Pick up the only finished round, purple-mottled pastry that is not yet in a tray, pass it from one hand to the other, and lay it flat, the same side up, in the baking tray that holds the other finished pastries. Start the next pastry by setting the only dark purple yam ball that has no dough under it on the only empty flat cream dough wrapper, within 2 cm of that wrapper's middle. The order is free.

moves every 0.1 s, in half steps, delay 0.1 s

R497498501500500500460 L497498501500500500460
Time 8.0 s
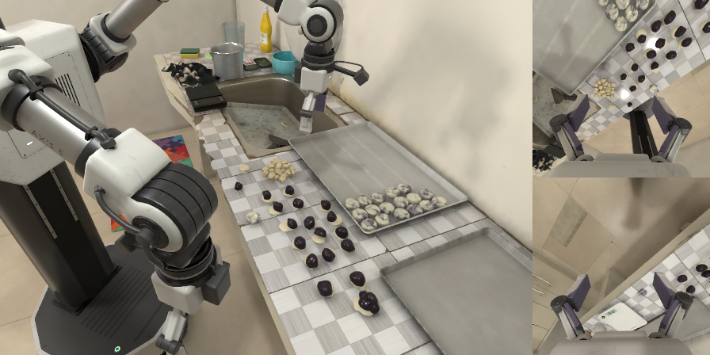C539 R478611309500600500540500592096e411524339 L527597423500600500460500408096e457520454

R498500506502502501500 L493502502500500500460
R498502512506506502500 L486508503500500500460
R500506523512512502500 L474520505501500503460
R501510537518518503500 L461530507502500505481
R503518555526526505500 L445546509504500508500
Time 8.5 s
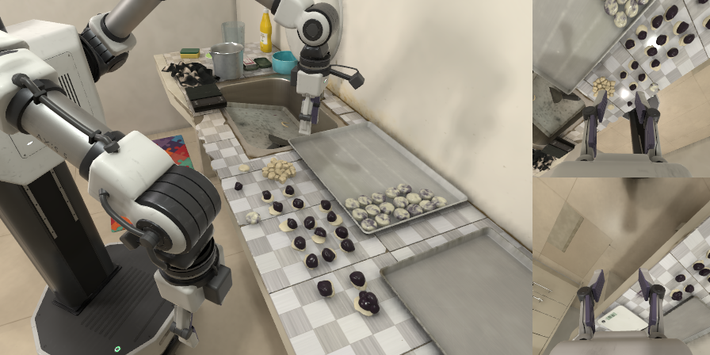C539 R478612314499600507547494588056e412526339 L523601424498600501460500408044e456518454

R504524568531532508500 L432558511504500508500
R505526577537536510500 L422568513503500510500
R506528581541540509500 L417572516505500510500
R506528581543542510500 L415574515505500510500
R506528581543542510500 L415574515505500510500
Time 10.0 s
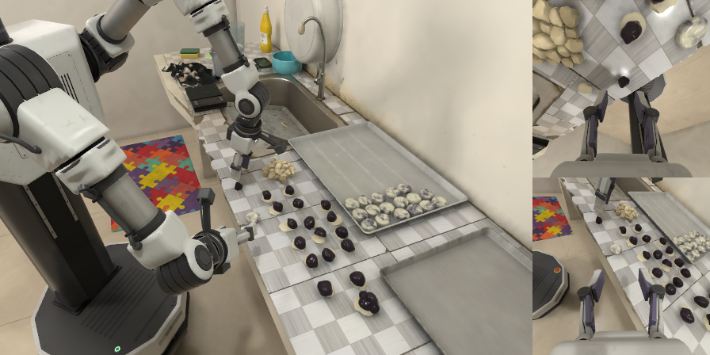C539 R485632371530551581595473482056e422542344 L482639431481598508460500408044e451519443

R509526578541542509500
R508526576541542509500
R506524569538538508500
R505520555530532505500
R502514539522524504500
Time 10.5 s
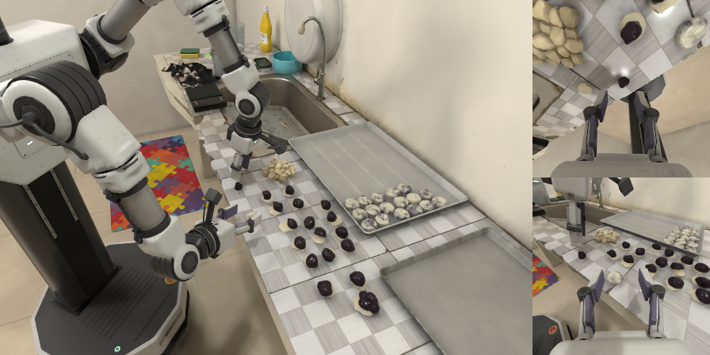C539 R488639391556526579582495444056e429553359 L482639431481598508460500408044e451520443

R501510526514514503500
R499504515508508501500
hold
hold
hold
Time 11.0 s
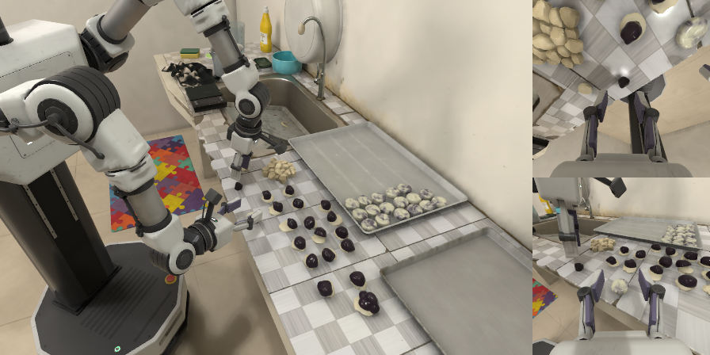C539 R488641394561521576578500438056e430555363 L482639431481598508460500408044e451520443

hold
hold
L496498500
R496496500 L496496500
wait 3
L496508499
L494520498
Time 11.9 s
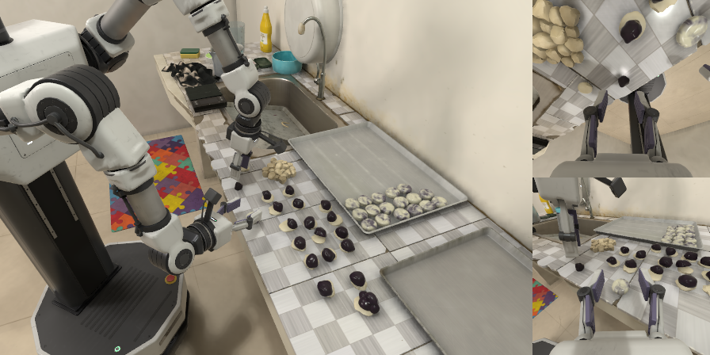C539 R488641394561521576578500438056e430555363 L482639431481598508460500408044e451520443

L493536497
L493548497
L493550497
L494542498500500500500
L496528499
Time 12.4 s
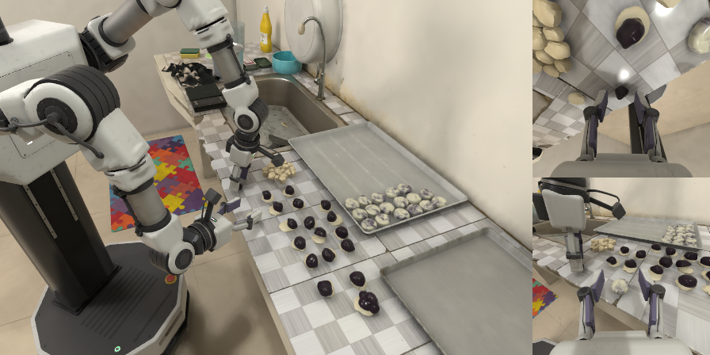C539 R488641394561521576578500438056e430555363 L481650430481598508460500408044e455527440

L496516499
L498504499
hold
hold
L498498499500500500490
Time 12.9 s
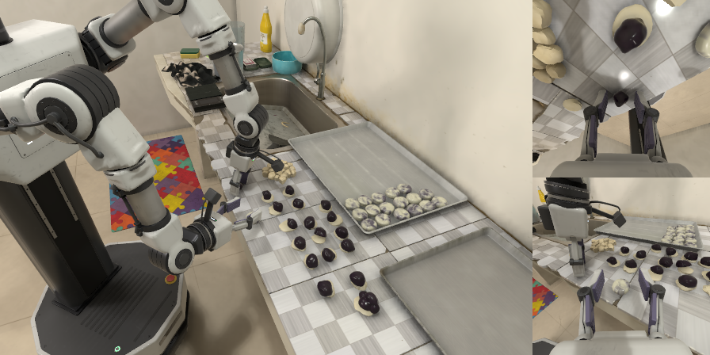C539 R488641394561521576578500438056e430555363 L481652430481598508460500408044e456529439

L498496499500500500490
L497496501500500500478
hold
hold
hold
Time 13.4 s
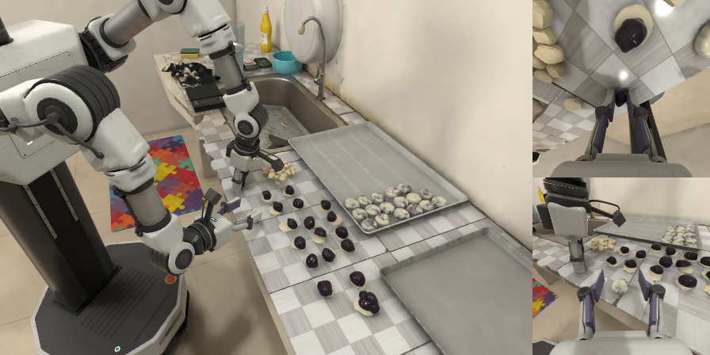C539 R488641394561521576578500438056e430555363 L481651430481598508460500408019e456528440

L498498499500500500497
L498496499
L498490499
L497482501
L498470506
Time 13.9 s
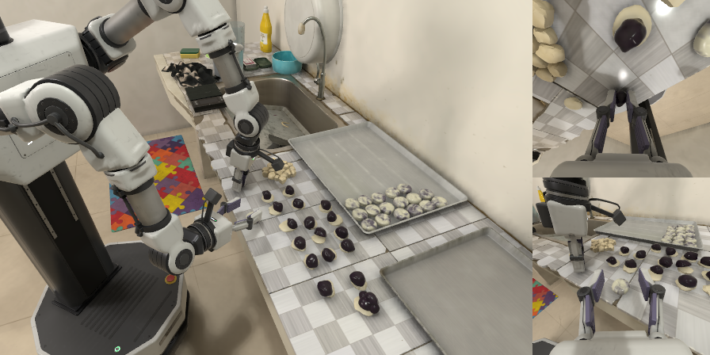C539 R488641394561521576578500438056e430555363 L481650430481598508460500408017e456528440

L499462515
L501468537
L505478560
L507490577
L509498585
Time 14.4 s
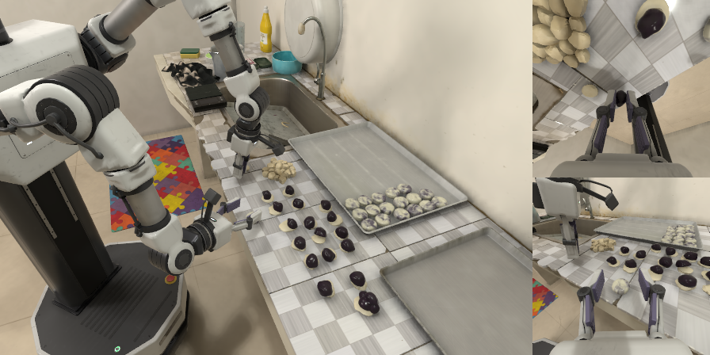C539 R488641394561521576578500438056e430555363 L482643441481598508460499408017e457521452

L507508573
L504514553
L500520528
L498524510
L497520501
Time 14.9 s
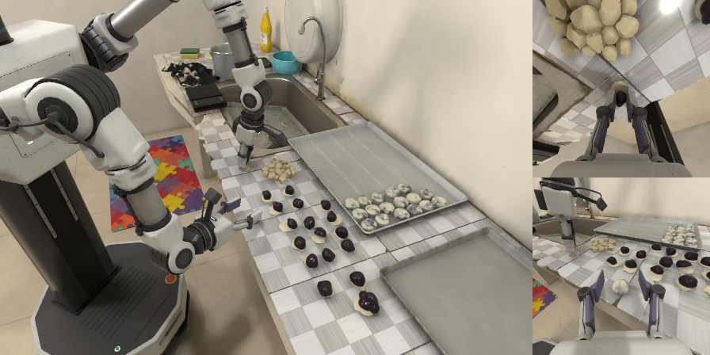C539 R488641394561521576578500438056e430555363 L483647452481598507460499408017e462522464

L498512499
L498506499
hold
L498498499
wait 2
L498498499500500500520
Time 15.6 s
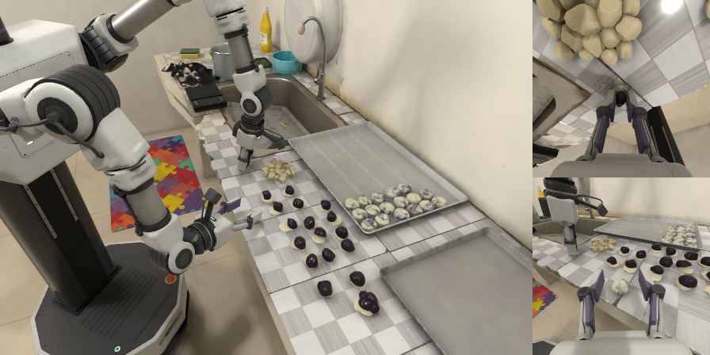C539 R488641394561521576578500438056e430555363 L484649452481598508460500408017e464524463

hold
hold
hold
hold
hold
R500506504 L497486501
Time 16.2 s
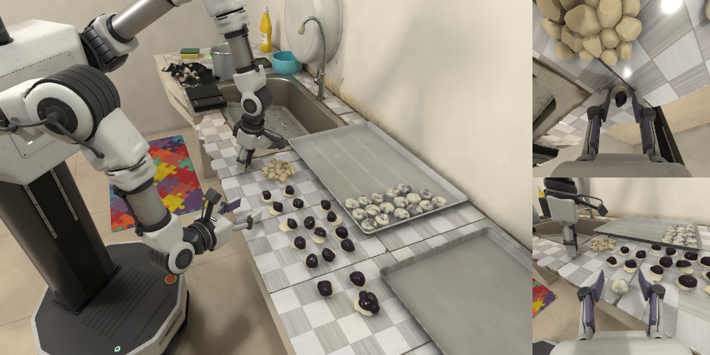C539 R488641394561521576578500438056e430555363 L484649452481598508460500408037e464525463

R503516510 L498472499501500498516
R506530517 L501452492
R508538518 L506442479499502497500
R507540515 L519444454497506497500
R507532511 L532456427496510494500
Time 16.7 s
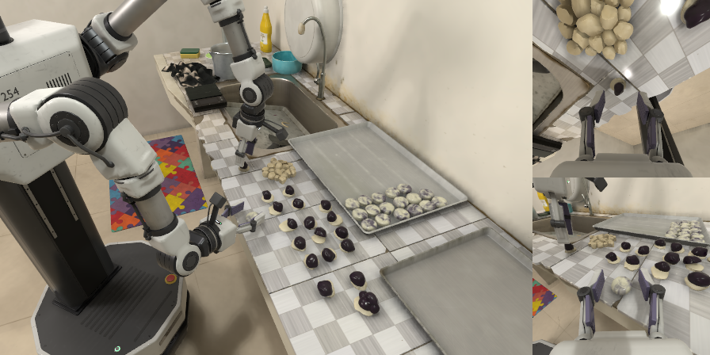C539 R490647398561521577578500438056e431561364 L485640450482598508459500409053e460519463

R504522506 L542468405495512492500
R500514504 L547472392495514492500
L550476389493514491500
R497500501 L550478391491514490500
L549478392491514490500
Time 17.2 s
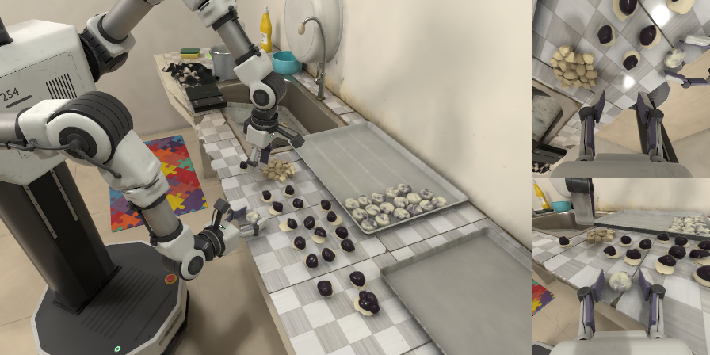C539 R491652399561521577578500438056e432566364 L496633426490599506449500414053e453519446

L550476391492516488500
L549478392493514489500
L546480402493512491500
L536484422492510493500
L523490449494508493500
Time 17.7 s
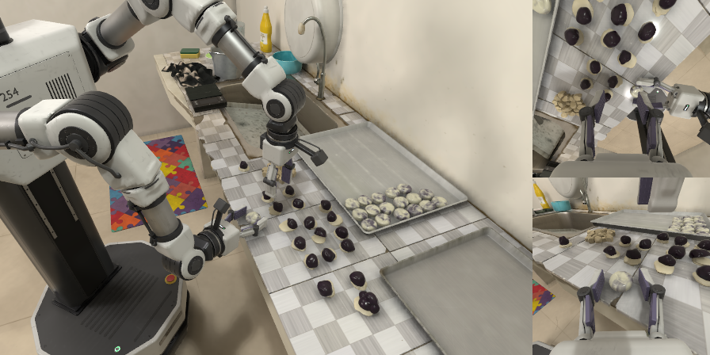C539 R491652399561521576578500438056e432566364 L509627398498600502439500421053e452530432

L509496476
hold
L498498499
hold
hold
R497498501500500500477
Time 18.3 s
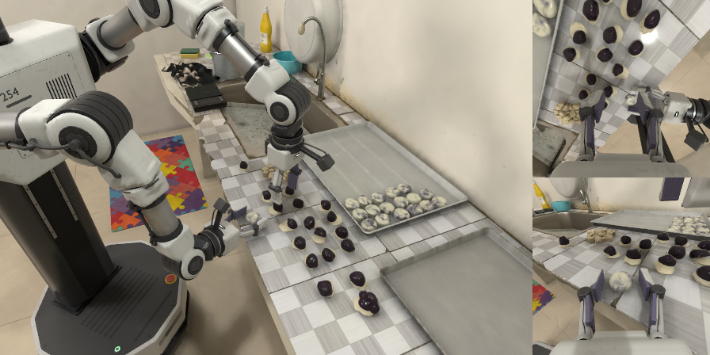C539 R491652399561521576578500438056e432566364 L511626395500600500438500422053e452532430

hold
R497500501
hold
hold
R498498499
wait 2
R497494501
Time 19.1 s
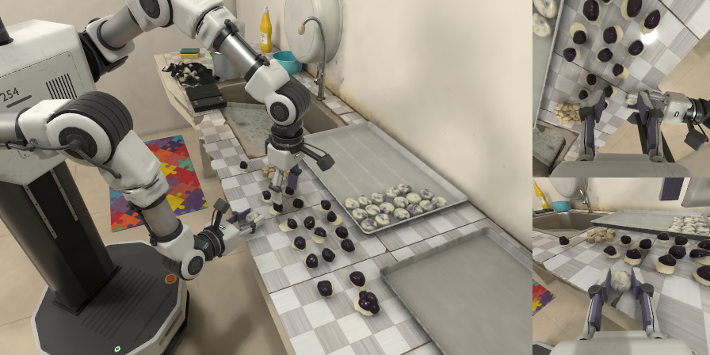C539 R491652399561521576578500438033e432566364 L511626395500600500438500422053e452532431

R497486501
R500474500
R506460496
R519454488
R536456479
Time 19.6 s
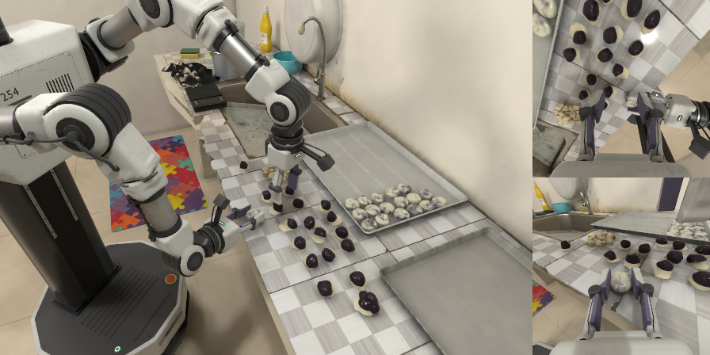C539 R492648399561521576578500438033e431562365 L511626395500600500438500422053e452532431

R552462470
R560466465
R553472467
R537478475
R520486486
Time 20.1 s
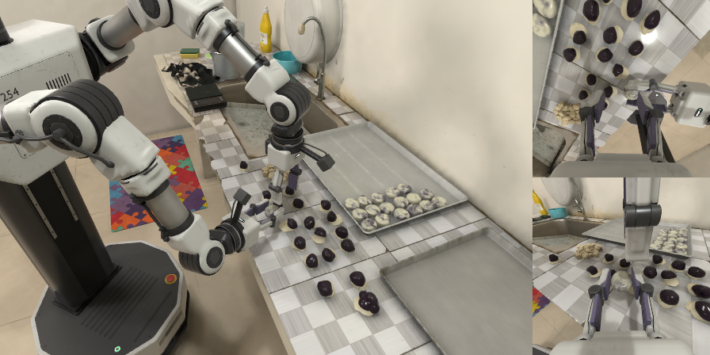C539 R504639392561521577579500438033e431560360 L511627395500600500438500422053e452532431

hold
hold
hold
hold
L495506496
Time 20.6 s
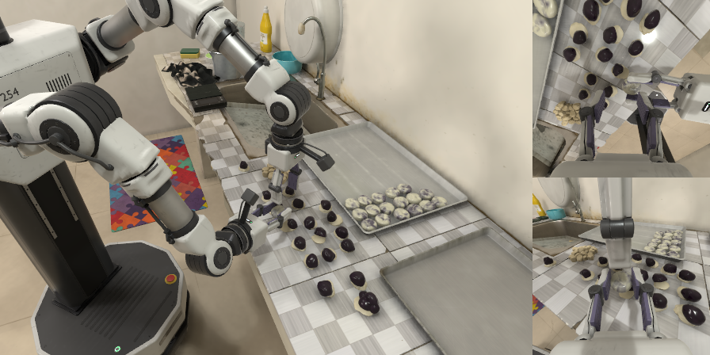C539 R507637390561521576578500438033e430560359 L511626395500600500438500422053e452532431

L491514490
L485526484
L483534483
L486536486
L490534492
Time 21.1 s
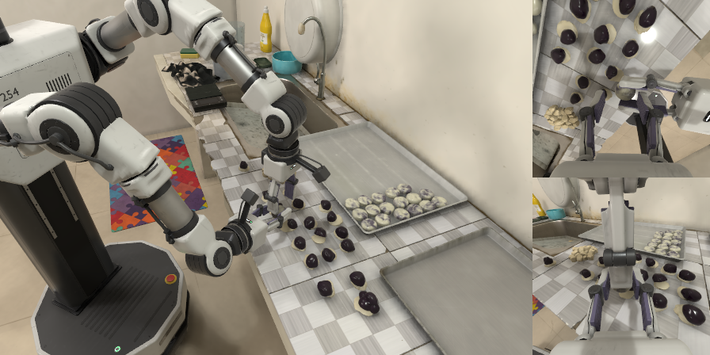C539 R507637390561521576578500438033e430560359 L509632392500600500438500422053e451535428

L494526498
L496516500
L497506501
L497502501
hold
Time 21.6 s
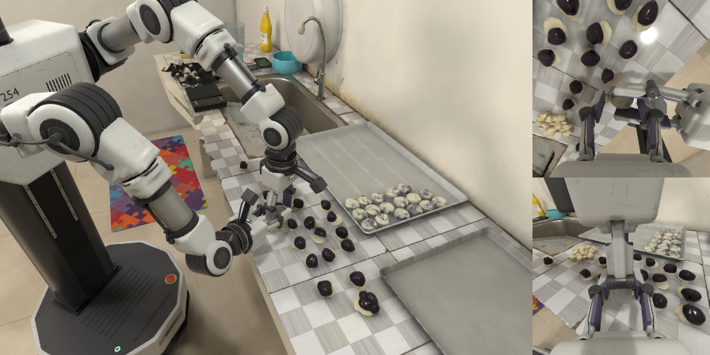C539 R507637390561521576578500438033e430560359 L508637391500600500438500422053e452538426

L497500501500500500481
hold
hold
hold
hold
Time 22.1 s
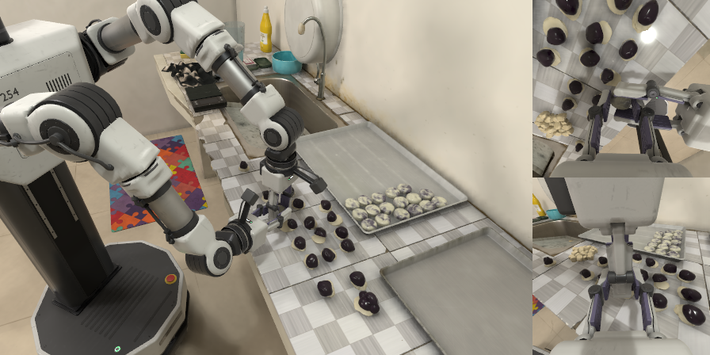C539 R507637390561521576578500438033e430560359 L508638391500600500438500422034e452538426

hold
hold
hold
R498498499500500500523
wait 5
R494498498 L502498505
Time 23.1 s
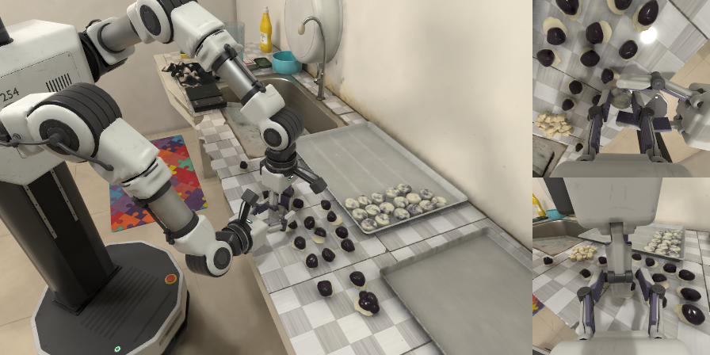C539 R507637390561521576578500438056e430560359 L508638391500600500438500422034e452538426

R487498489 L508498514
R476498474 L521496529
R462496458 L536494548
R451488443500500500514 L550494566
R444476434 L558498578
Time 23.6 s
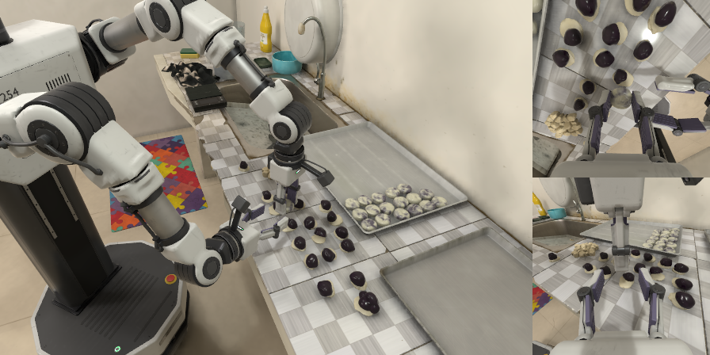C539 R502637384561521576578500437056e430558355 L514637398500600500438500422034e456538430

R441466429 L564502584
R440456426 L568506592
R449458438 L571508595
R461468455 L571508595
R477480476 L571508595
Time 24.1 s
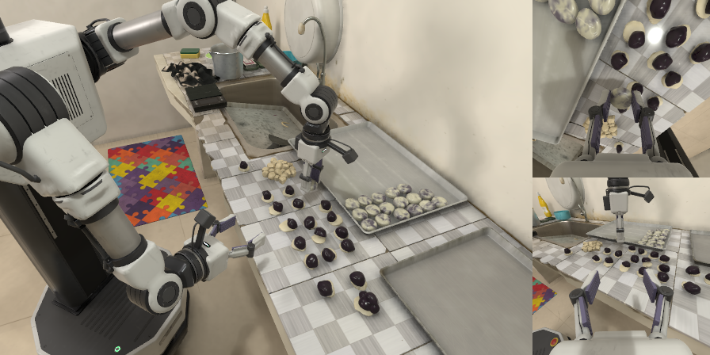C539 R489629367562521576578500437070e423547341 L531639419500600500438499422034e467542446

R489490489 L573508596
L570510593
L566512587
L552516571
L535524549
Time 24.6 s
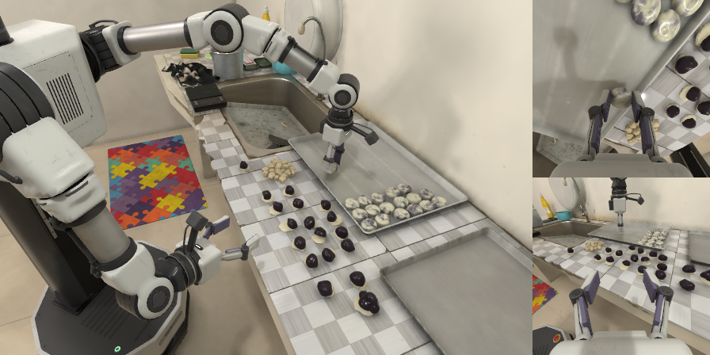C539 R487627365561521576578500437070e421545337 L549642443499600500438499422034e478559463

L516532525
L504536508
L498532499
L496524499
L494512500
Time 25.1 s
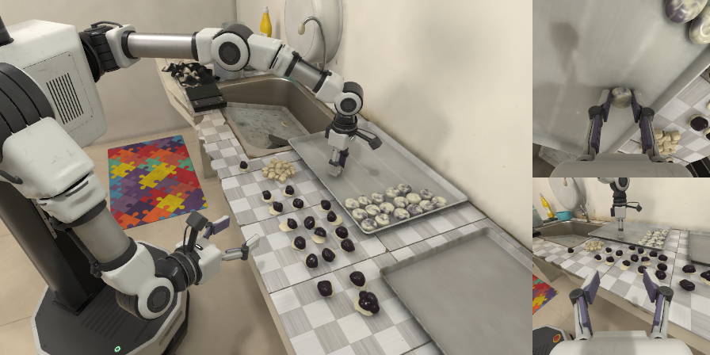C539 R487627365561521576578500438070e421545337 L552650447500600500438500422034e479569464

L494504500
hold
hold
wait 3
L493496502
L491494501
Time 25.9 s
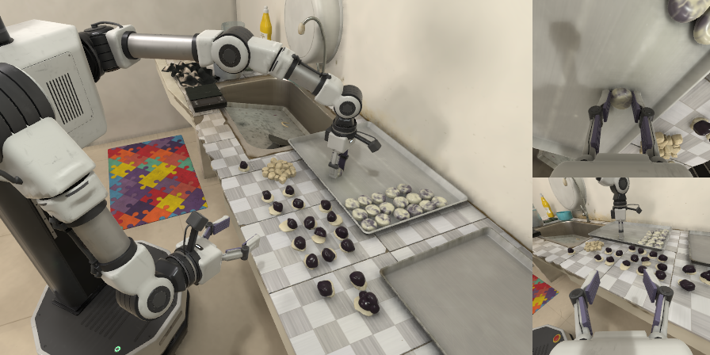C539 R487627365561521576578500438070e421545337 L552651447500600500438500422034e479569464

hold
hold
L496498500
hold
L496498500500500500516
